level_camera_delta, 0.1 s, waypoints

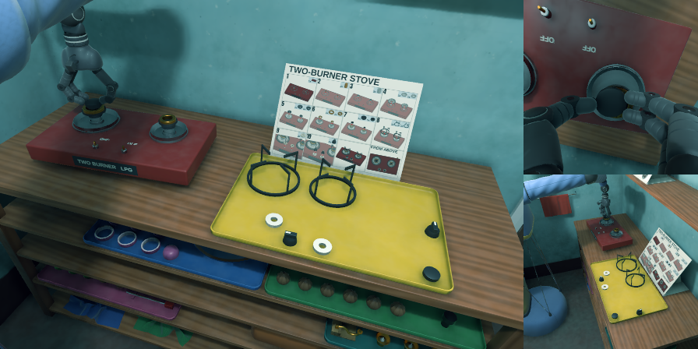R -499 524 1006, 0 100 -1, -100 0 5, 40, tips 0 -33 159, 15 30 161, -15 30 160. Base. Camera 677, 3 61 79, 100 -5 0

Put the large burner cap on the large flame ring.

R489500509501500500485t500510496i500492497m500492497 B500500500
